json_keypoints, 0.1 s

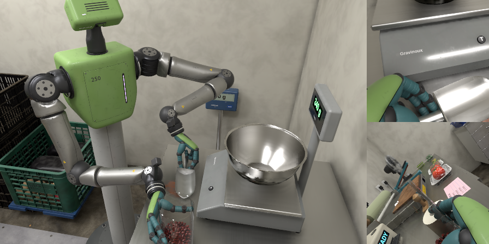R 665 -90 81, 96 23 -17, 23 -97 0, 96, tips 15 -33 111, 21 106 124, 4 104 125, -12 102 121, -28 102 103. L 422 141 24, 28 -44 -85, -69 -71 14, 15, tips 15 -30 125, 24 -62 126, 6 -59 126, -10 -40 66, -21 -39 60. Camera 1098 -410 775, -67 53 -53, 62 78 0
{"right": {"points": [549.9, -117.1, 100.7, 651.7, -33.4, 80.7, 678.5, -146.3, 80.7], "thumb": [14.7, -32.7, 110.7], "index": [20.7, 105.9, 124.1], "middle": [4.0, 103.7, 125.3], "ring": [-12.4, 102.3, 121.3], "little": [-28.2, 102.3, 103.4]}, "left": {"points": [387.9, 193.7, 125.7, 409.8, 128.2, 26.0, 433.9, 153.3, 21.1], "thumb": [15.3, -30.4, 124.5], "index": [23.9, -62.1, 125.7], "middle": [6.1, -59.0, 125.8], "ring": [-9.5, -40.2, 66.1], "little": [-21.3, -39.3, 59.7]}}

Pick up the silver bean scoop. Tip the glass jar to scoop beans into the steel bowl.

{"right": {"points": [550.1, -116.3, 100.6, 651.8, -32.5, 80.6, 678.6, -145.4, 80.6], "index": [20.7, 107.4, 122.8], "middle": [4.0, 98.7, 125.3], "ring": [-12.4, 96.3, 121.3], "little": [-28.3, 99.1, 105.0]}, "left": {"points": [387.9, 193.8, 125.6, 410.5, 128.9, 25.8, 433.3, 152.7, 21.1], "thumb": [15.4, -29.6, 124.5], "index": [23.9, -61.5, 125.6], "middle": [6.1, -53.0, 125.8], "ring": [-9.5, -40.2, 66.2], "little": [-21.0, -38.7, 59.0]}}
